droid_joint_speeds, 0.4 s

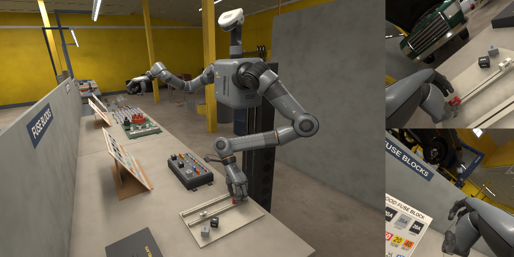R joints 23 61 -17 129 28 -72 51, 602 -247 434, 40 1 -92, 92 0 40, 13, tips 17 26 108, 26 67 109, 6 44 75, -13 41 67. L joints -32 41 -26 124 -10 -103 133, 251 390 60, 0 4 -100, 19 -98 -4, 31, tips 17 -23 123, 26 -70 124, 6 -71 124, -13 -41 66. Torso joints 804. Base. Camera 587 1027 626, -24 -91 -33, -96 28 -6

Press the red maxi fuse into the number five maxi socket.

[0.00, 0.00, 0.00, 0.00, 0.00, 0.00, 0.00, 0.86, 0.000, 0.000, 0.000, 0.000, 0.000, 0.000, 0.000, 0.000, 0.000, 0.000, 0.000, 0.000, 0.02, -0.02, -0.02, -0.07, -0.02, 0.04, 0.02, 0.77, 0.000, 0.000, 0.000, 0.001, -0.004, 0.000, 0.000, 0.004, 0.000, 0.000, 0.000, 0.000, 0.000, 0.000, 0.000, 0.000]
